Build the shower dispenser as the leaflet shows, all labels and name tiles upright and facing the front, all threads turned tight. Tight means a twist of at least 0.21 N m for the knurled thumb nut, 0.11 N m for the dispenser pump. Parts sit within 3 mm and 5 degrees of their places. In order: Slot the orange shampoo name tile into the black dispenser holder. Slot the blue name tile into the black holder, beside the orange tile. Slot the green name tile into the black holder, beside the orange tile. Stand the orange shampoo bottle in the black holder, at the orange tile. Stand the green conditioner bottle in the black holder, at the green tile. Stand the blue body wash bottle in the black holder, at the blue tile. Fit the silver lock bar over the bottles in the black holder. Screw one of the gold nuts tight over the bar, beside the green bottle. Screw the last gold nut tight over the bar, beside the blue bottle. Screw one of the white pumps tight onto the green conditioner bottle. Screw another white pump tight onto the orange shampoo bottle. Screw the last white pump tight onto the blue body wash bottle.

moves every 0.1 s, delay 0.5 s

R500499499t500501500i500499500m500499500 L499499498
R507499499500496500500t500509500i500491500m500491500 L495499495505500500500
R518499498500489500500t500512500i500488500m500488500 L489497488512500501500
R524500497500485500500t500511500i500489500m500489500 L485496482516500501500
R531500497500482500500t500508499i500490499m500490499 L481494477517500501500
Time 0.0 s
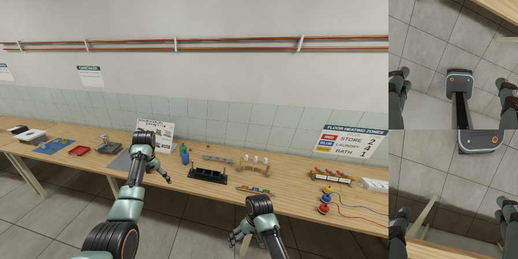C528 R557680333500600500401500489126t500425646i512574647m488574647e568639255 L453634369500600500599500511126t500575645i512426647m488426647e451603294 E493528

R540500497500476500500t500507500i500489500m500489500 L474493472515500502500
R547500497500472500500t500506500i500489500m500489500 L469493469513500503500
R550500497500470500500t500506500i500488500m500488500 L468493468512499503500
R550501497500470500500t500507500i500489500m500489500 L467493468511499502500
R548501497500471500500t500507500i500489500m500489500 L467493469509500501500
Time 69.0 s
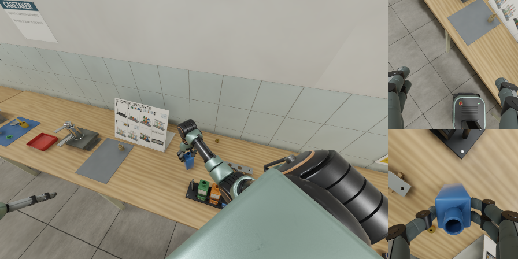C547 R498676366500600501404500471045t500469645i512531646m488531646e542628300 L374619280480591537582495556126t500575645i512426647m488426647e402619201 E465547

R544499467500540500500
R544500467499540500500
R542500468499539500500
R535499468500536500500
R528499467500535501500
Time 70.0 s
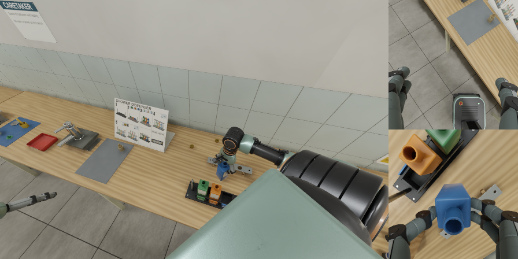C547 R543671338500600501469499595045t500469645i512531646m488531646e608598296 L374619280480591537583495556126t500575645i512426647m488426647e401619201 E465547

R498499478500517500500
hold
hold
hold
R500499500
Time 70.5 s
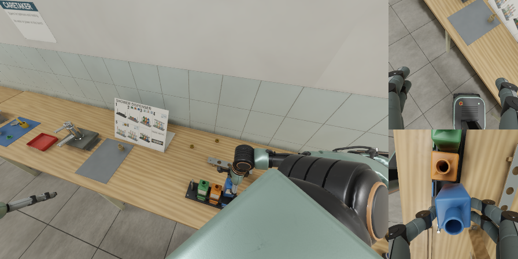C547 R544671316500600500528500596045t500469645i512531646m488531646e616588292 L374619280480591537582495556126t500575645i512426647m488426647e402619202 E465547

hold
R500498497
hold
R500499498
hold
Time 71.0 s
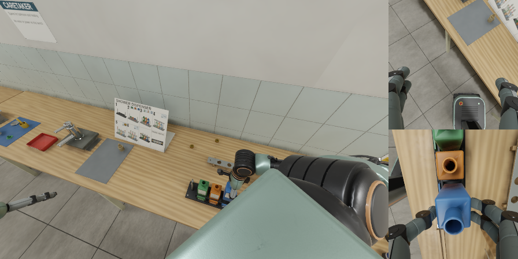C547 R544671316500600500530500595045t500469645i512531646m488531646e616589290 L374619280480591537582495556126t500575645i512426647m488426647e402619201 E465547

hold
R500504499500500501500
R500508499
R500509498
R500510498
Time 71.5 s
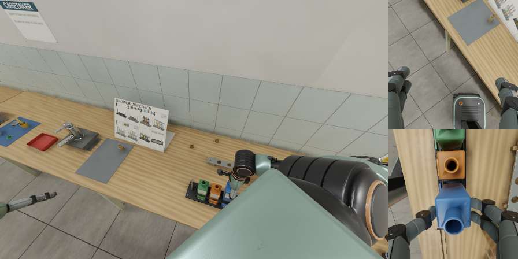C547 R544671316500600500530500596045t500469645i512531646m488531646e615590290 L374619280480591537582495556126t500575645i512426647m488426647e401619202 E465547

R501512498
R500515498
R500516499
R500516499
R501513499
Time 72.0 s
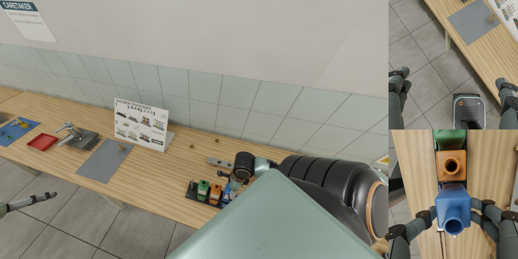C547 R544676315499600500530500596045t500469645i512531646m488531646e613596282 L374619280480591537582495556126t500575645i512426647m488426647e401619202 E465547

R501509499
hold
hold
hold
hold
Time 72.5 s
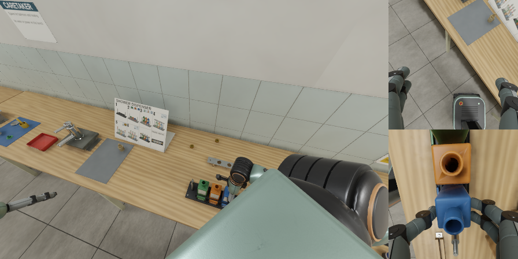C547 R544684315499600500530500596045t500469645i512531646m488531646e608606272 L374619280480591537582495556126t500575645i512426647m488426647e402619202 E465547

R500499499
Rt500509498i500493499m500493499
Rt500499500i500499500m500499500
Rt500498500i500501500m500501500
Rt500498500i500503500m500503500
R501491500t500497500i500504500m500504500
R501475500t500493500i500507500m500507500
R496463500i500505500
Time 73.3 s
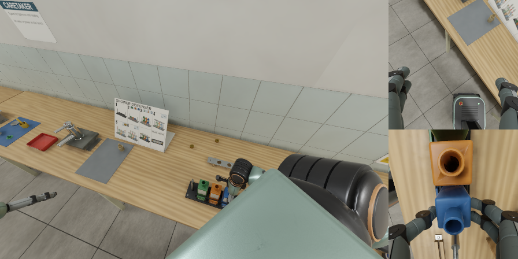C547 R544685315499600500530500596046t500468645i512531647m488531647e607607270 L374619280480591537582495556126t500575645i512426647m488426647e402619202 E465547

R487458502m500504500
R482459511
R483465523i500501500
R490476535
R502489545
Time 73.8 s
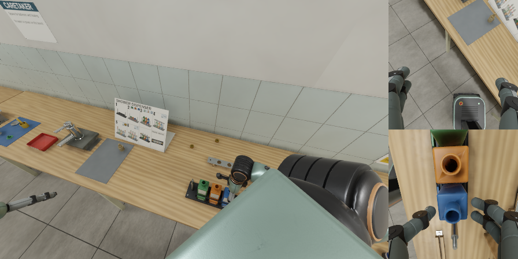C547 R542673316499600500530500596060t500461645i512538647m488538647e612599280 L374619280480591537582495556126t500575645i512426647m488426647e401619202 E465547

R512498551
R515500552
R515506548
R517516544
R518528537
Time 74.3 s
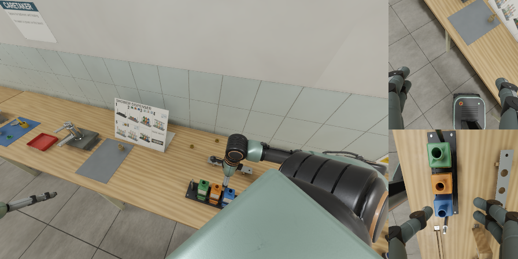C547 R537661331500600500530500596062t500460645i512539647m488539647e611592300 L374619280480591537582495556126t500575645i512426647m488426647e402619202 E465547

R519538528
R519544520
R519546517501500499500
R517544515
R516540514
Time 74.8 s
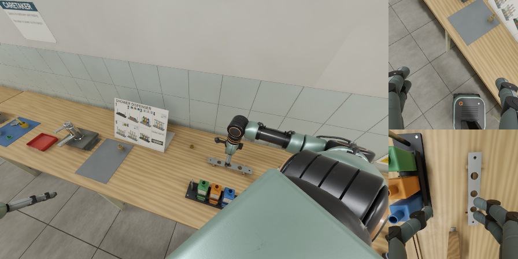C547 R546668356499600499530501595062t500460645i512539647m488539647e605596305 L374619280480591537582495556126t500575645i512426647m488426647e401619201 E465547

R511528509
R505513503
hold
R501499498
hold
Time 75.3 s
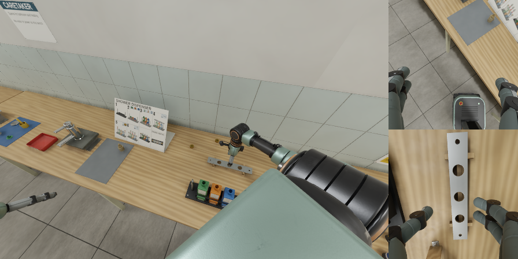C547 R555691367499600499530501595062t500460645i512539647m488539647e594611300 L374619280480591537582495556126t500575645i512426647m488426647e401619201 E465547

hold
R500509499t500503500i500497500m500497500
R500519499t500505500
R500522499t500503500
R500521500t500506499i500496499m500495499
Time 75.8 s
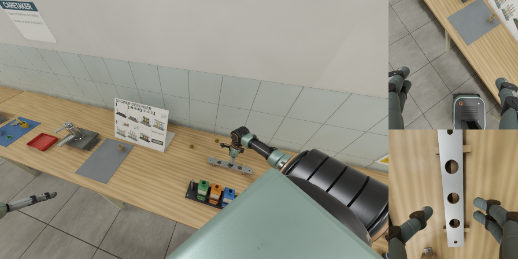C547 R557695368500600500530500595062t500460645i512539647m488539647e592613300 L374619280480591537582495556126t500575645i512426647m488426647e401619201 E465547

R500521499t500499500i500499500m500499500
R501518499t500499500
R501511499
Ri500501500m500501500
R500499499
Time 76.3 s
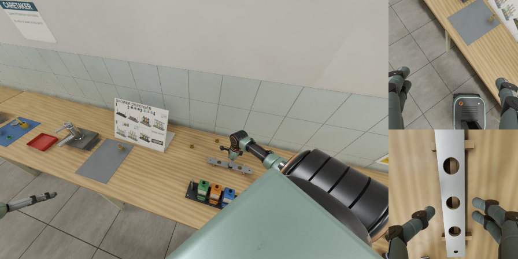C547 R557705368500600500530500595053t500465645i512535646m488535646e586618299 L374619280480591537582495556126t500575645i512426647m488426647e402619201 E465547

hold
Rt500504500i500496500m500496500
Rt500505500i500495500m500495500
Rm500495500
Rt500505500i500495500m500495500
Rt500505500i500495500m500495500
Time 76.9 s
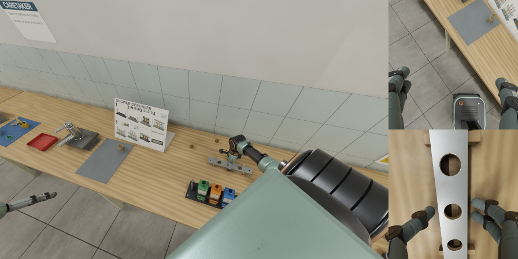C547 R557710368500600500530500595055t500464645i512536646m488535647e582620299 L374619280480591537582495556126t500575645i512426647m488426647e402619201 E465547

Rt500505500i500495500m500495500
Rt500500501i500495500m500495500
Rt500504499i500497499m500497499
Rt500513497i500492498m500491498
Rt500522493i500487496m500486496
R499496498t500523492i500485496m500484495
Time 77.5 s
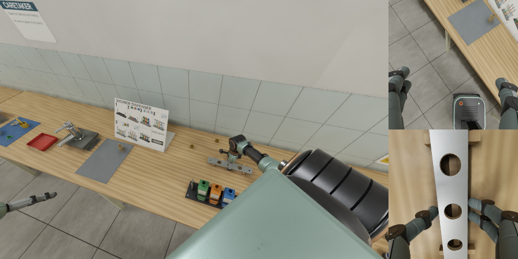C547 R557710368500600500530500595042t500470645i512529647m488529647e582620299 L374619280480591537582495556126t500575645i512426647m488426647e402619201 E465547

R495482493t500523492i500483495m500482495
R490468486
R483460477i500482495
R478460471
R476459469
R476459470
R476458470
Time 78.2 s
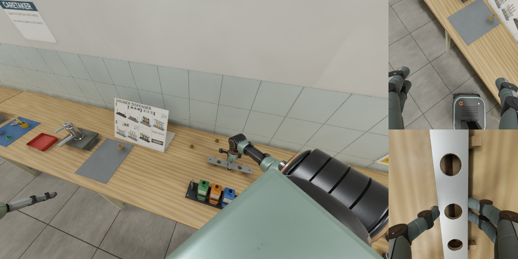C547 R554701364500600500530500595038t500472645i512528646m488528647e587618297 L374619280480591537582495556126t500575645i512426647m488426647e401619201 E465547

R476460469
R476464466
R478471464
R481484461
R484497458
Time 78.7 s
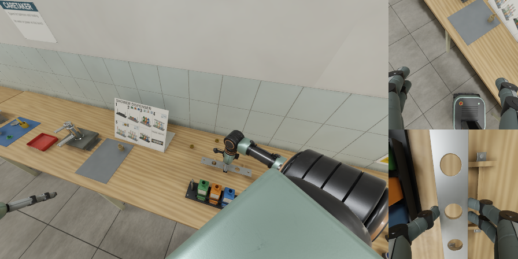C547 R542681350500600501530499595038t500472645i512528646m488528647e597612293 L374619280480591537582495556126t500575645i512426647m488426647e402619202 E465547

R487504459
R490505466
R494503480
R498501493
hold
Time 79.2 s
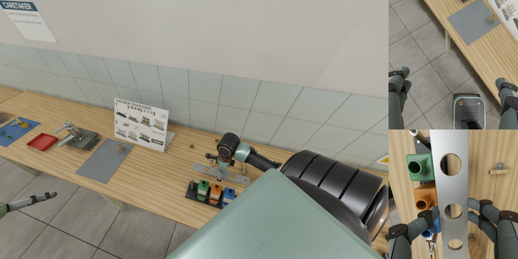C547 R530670327500600500530500595038t500472645i512528646m488528647e594617282 L374619280480591537582495556126t500575645i512426647m488426647e402619201 E465547

hold
R501499499
hold
R501501498
R501506498
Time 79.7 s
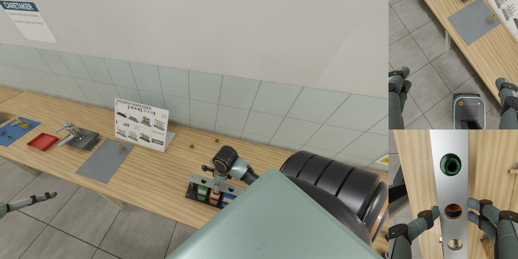C547 R528672321500600500530500595038t500472645i512528646m488528647e588623269 L374619280480591537582495556126t500575645i512426647m488426647e402619202 E465547

R501509498501500500500
R501510499
R500510499
R500510499
R501509499
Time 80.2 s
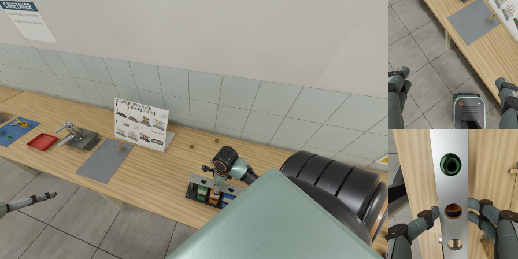C547 R528674320500600500530500595038t500472645i512528646m488528647e588623268 L374619280480591537582495556126t500575645i512426647m488426647e402619202 E465547

R501508499
R501506499
hold
hold
hold
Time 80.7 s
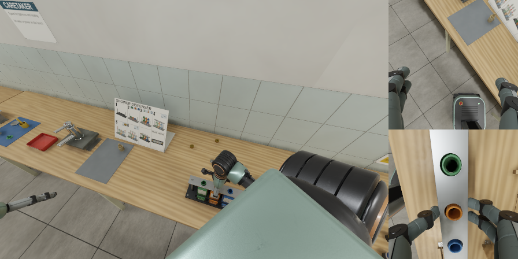C547 R528679320500600501530499595038t500472645i512528646m488528647e585624264 L374619280480591537582495556126t500575645i512426647m488426647e402619202 E465547

R501500499t500511497i500491498m500491498
Rt500499500i500499500m500499500
Rt500498500i500501500m500501500
R500498499t500498500i500503500m500503500
R500485499t500497500i500504500m500504500
R500473501500497500500t500494500i500506500m500506500
R500473505500484500500t500495500
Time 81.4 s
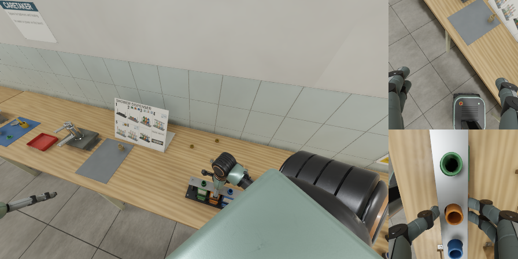C547 R528681320500600501530499595041t500470645i512528646m488528647e585625264 L374619280480591537582495556126t500575645i512426647m488426647e402619202 E465547

R499479509500472500500i500503500
R500488516500472499500
R503495522500478499500
R507501529500488500500
R511505535
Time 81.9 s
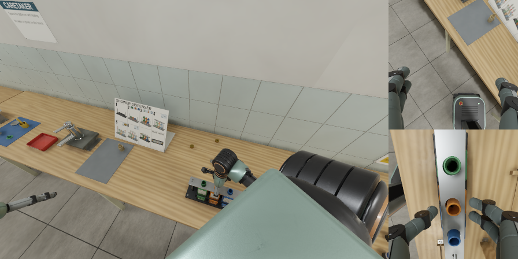C547 R528672321500600501520499598051t500465645i512534646m488534647e588623269 L374619280480591537582495556126t500575645i512426647m488426647e402619202 E465547

R512506534
R511505530
R506502517
hold
hold
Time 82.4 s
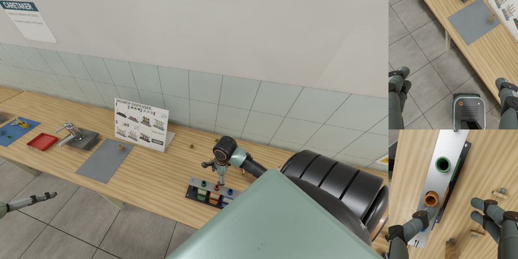C547 R530670335500600501487499599053t500464645i512534646m488535647e592619284 L374619280480591537582495556126t500575645i512426647m488426647e402619202 E465547

R501499498500500500500
hold
hold
hold
hold
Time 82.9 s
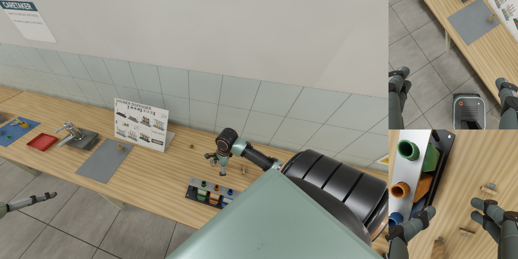C547 R533672343500600501487499599053t500464645i512535646m488535647e593616291 L374619280480591537582495556126t500575645i512426647m488426647e402619202 E465547

B504501503
B515506511
B530512522
B541517530
B545519532
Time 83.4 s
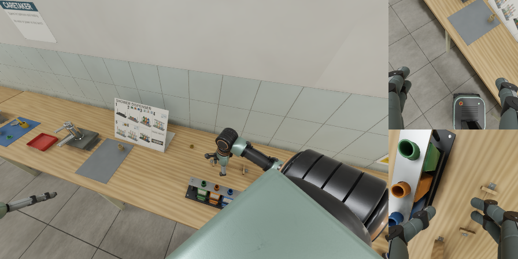C547 R533672343500600501487499599053t500464645i512535646m488535647e593616291 L374619280480591537582495556126t500575645i512426647m488426647e402619201 E465547

B543518530
B533514524
B516507513
hold
hold
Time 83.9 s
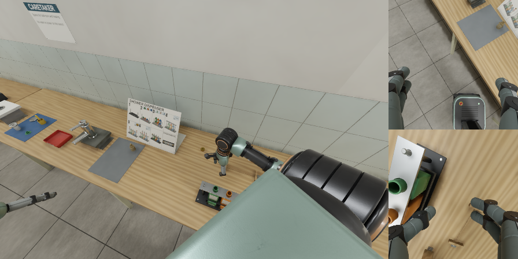C547 R532672343500600501487499599053t500464645i512535646m488535647e592616291 L373619280480591537582495556126t500575645i512426647m488426647e401619202 E465547

hold
hold
hold
hold
hold
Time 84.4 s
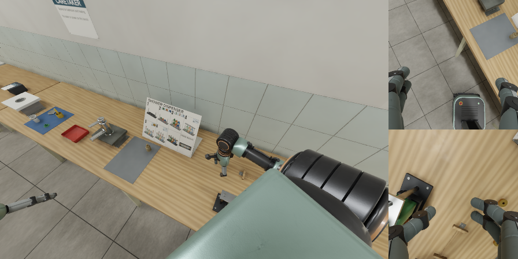C547 R534672342500600501487499599053t500464645i512535646m488535647e595615291 L375618279480591538583495556126t500575645i512426647m488426647e402619200 E465547

hold
hold
R503500501500498500500t500501500i500499500m500499500
R503509517500488500500t500505500i500495500m500495500
R505519533500477500500
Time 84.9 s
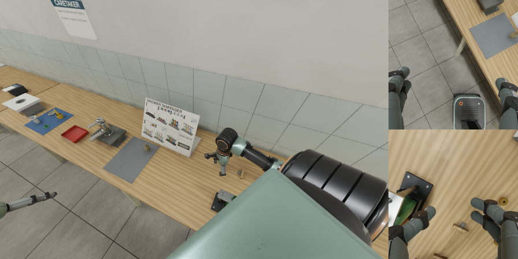C547 R533672343500600500487500599053t500464645i512535646m488535647e594616290 L374619280481591537582494556126t500575645i512426647m488426647e403619201 E465547

R508524543500469500500t500505500i500495500m500495500
R510525545500467500500t500501500i500499500m500499500
R511524544500467500500t500507499i500495499m500495499
R511524543501466500500t500502500i500498500m500497500
R510525544501465500500t500507498i500495499m500494499
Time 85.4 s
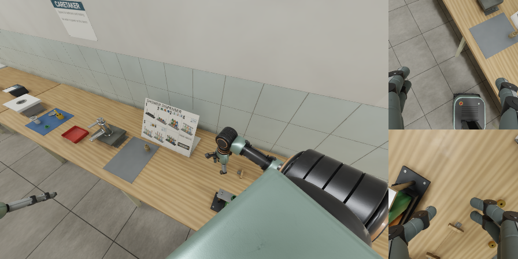C547 R535678353500600500464500593046t500468645i512531647m488531647e590617294 L374619280480591537582495556126t500575645i512426647m488426647e402619202 E465547

R510525545501466500500t500499500i500500501m500499500
R509523542501469500500
R508519535501474500500t500497501
R504510519501484500500
hold
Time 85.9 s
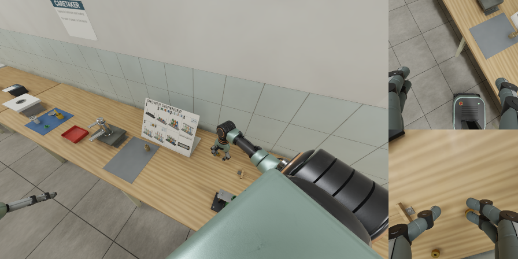C547 R540692378499600499416500554035t500474645i512527646m488526646e576620305 L374619280480591537582495556126t500575645i512426647m488426647e401619201 E465547

R501499498
hold
R501501499
R500511500
R499522500
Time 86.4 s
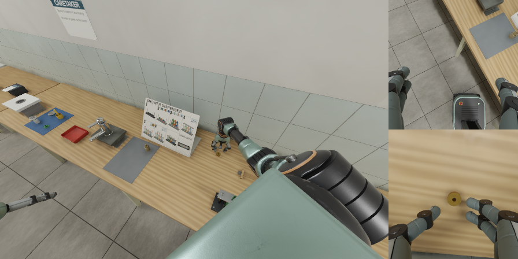C547 R543699390499600499403499525039t500472645i512528647m488527646e564617316 L374619280480591537582495556126t500575645i512426647m488426647e402619200 E465547

R499528499
R500524499501500499500
R500514498
hold
R501499499
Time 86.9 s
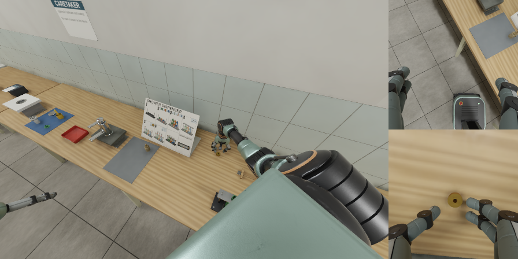C547 R543704390499600500403499525039t500471645i512528647m488527646e560617317 L374619280480591537582495556126t500575645i512426647m488426647e402619201 E465547

hold
hold
Rt500504500i500495499m500497500
R500499499500501500500t500505500i500494499m500496500
hold
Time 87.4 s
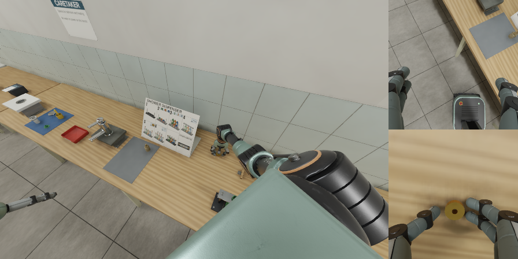C547 R543711390500600501403500525039t500471645i512528647m488527646e556617320 L374619280480591537582495556126t500575645i512426647m488426647e402619201 E465547

R500499499500500500500t500505500i500495500m500496500
Rt500505500i500496500m500496500
Ri500496500m500496500
Rt500505500i500496500m500496500
Rt500499500i500501500m500496500
R501498498t500504499i500498500m500498500
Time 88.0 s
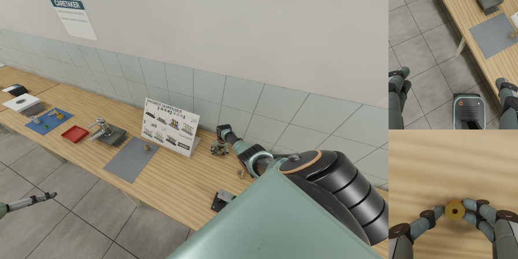C547 R543711390500600500403500526027t500477645i512522646m488522646e555616320 L374619280480591537582495556126t500575645i512426647m488426647e402619201 E465547

R501495497500498500500t500512495i500491497m500492497
R501487491500489500500t500520492i500485495m500487495
R500480484500480500500t500515494i500489496m500490496
R500476476500472500500t500515494i500488496m500488496
R500474469500463500500t500517493i500486495m500486495
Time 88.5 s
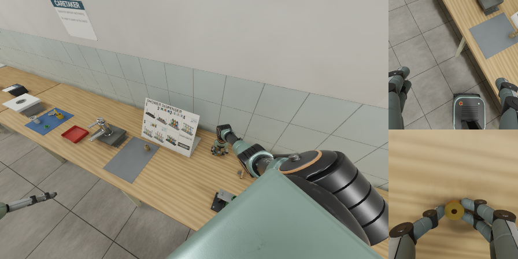C547 R543711390500600500403500525023t500479646i512520647m488519647e556617319 L374619280480591537582495556126t500575645i512426647m488426647e402619201 E465547

R500474465500457500500t500519492i500484494m500485494
R500473462499452500500t500520491m500484494
R500471459499449500500
R499469458499447501500
R499469458499446501500
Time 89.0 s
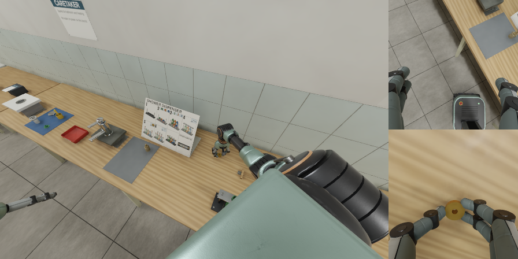C547 R543701380501600501401501483020t500482645i512519646m488519646e570621308 L374619280480591537582495556126t500575645i512426647m488426647e402619201 E465547

R500470459500448500500
R500470458500448500500
R499470458499447500500
R498471458499447500500
R497475458499452500500
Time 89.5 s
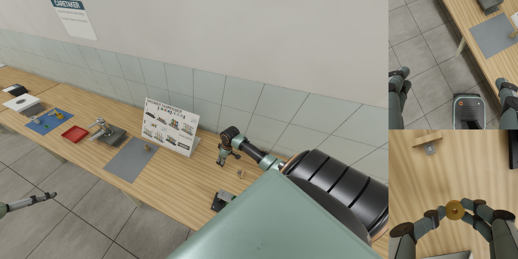C547 R542684356500600501466501406020t500482645i512519646m488518646e591616296 L374619280480591537582495556126t500575645i512426647m488426647e401619201 E465547

R494480457499459500500
R489491458499477500500
R485500458
R483505460
R485505467500500500500
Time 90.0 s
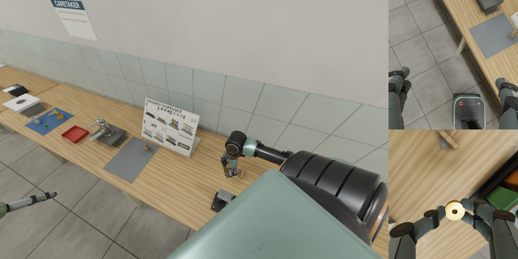C547 R542671336500600501551500414020t500482645i512519646m488518646e608599294 L374619280480591537582495556126t500575645i512426647m488426647e401619202 E465547

R492502482500500500500
hold
hold
hold
hold
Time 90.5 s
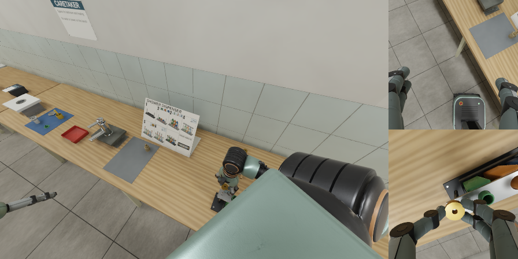C547 R534670315500600500567500426020t500482645i512519646m488518646e600614271 L374619280480591537582495556126t500575645i512426647m488426647e401619202 E465547

R500500498
R500504498501500499500
R500508499501500497500
R499509499501501498500
R500509499501503499500
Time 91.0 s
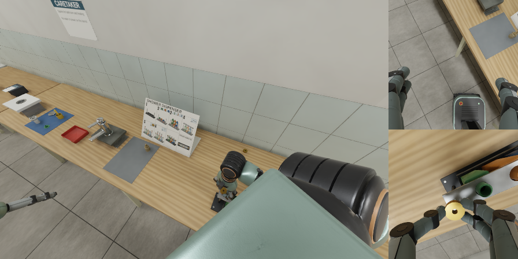C547 R533671314500600500567500426020t500482645i512519646m488518646e598615268 L374619280480591537582495556126t500575645i512426647m488426647e401619201 E465547

R501509499500503500500
R501507499500502500500
hold
R500500499500501500500
hold
